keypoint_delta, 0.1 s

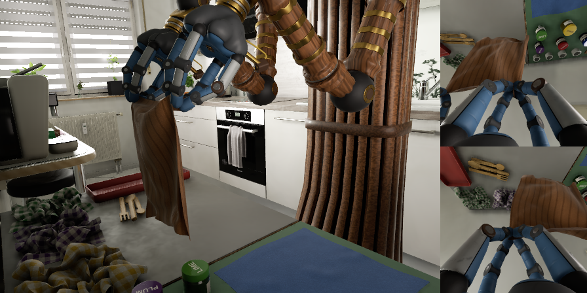R -195 32 705, -49 79 -37, -3 -43 -90, 4, tips 0 -12 177, 10 -2 176, -2 11 176, -13 2 177. L -73 32 542, -53 82 -24, 82 41 -41, 3, tips 0 11 177, 11 -2 177, -1 -11 178, -11 3 178. Base. Camera 1100, -1 22 98, 100 5 0

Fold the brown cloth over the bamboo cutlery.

R492500491497497496498501505t500509495i488501492m501486492r515499491 L492500491497496499504500495t500492496i486502491m501515491r516497490 B500500500
